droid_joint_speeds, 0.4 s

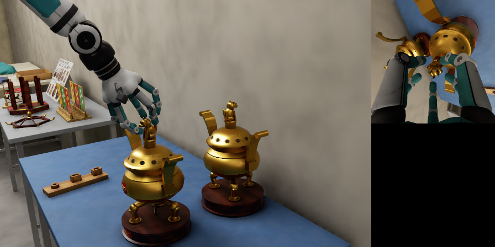R joints -21 9 128 11 12 -122, 546 197 315, 45 22 -86, -63 76 -14, 57, tips 0 -37 146, 35 -11 146, 21 29 147, -22 30 146, -34 -11 146. Torso joints 777. Base. Camera 590 -800 587, 6 96 -28, 100 -8 -6

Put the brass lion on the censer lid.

[0.02, -0.57, 0.21, -0.16, 0.36, 0.15, 0.62, 0.000, 0.000, 0.000, 0.000, 0.000, 0.000, 0.003, 0.002, 0.000, 0.000, 0.000, 0.000, 0.000, 0.000, 0.000, 0.000, 0.000, 0.000, 0.000]
